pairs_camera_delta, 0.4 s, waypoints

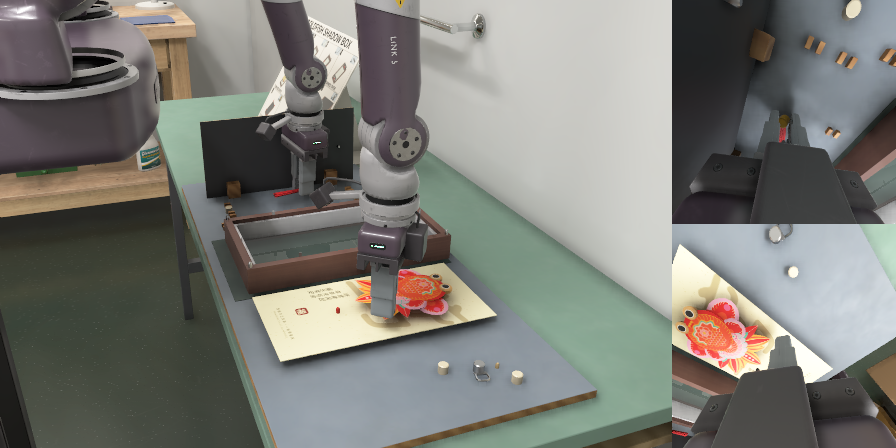R 59 102 821, -2 90 43, -30 41 -86, 0. L -63 -74 1262, -4 87 50, 51 45 -74, 16. Base. Camera 524, 0 -90 -44

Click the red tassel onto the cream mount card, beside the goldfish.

R: position x=+0 y=+0 z=+0 rotation rx=+0.1 ry=+0.0 rz=+0.0 | L: position x=+5 y=+17 z=-4 rotation rx=-3.8 ry=+4.2 rz=-0.9 grip=+15 | base forward=+0 left=+0 turn_left=+0.0
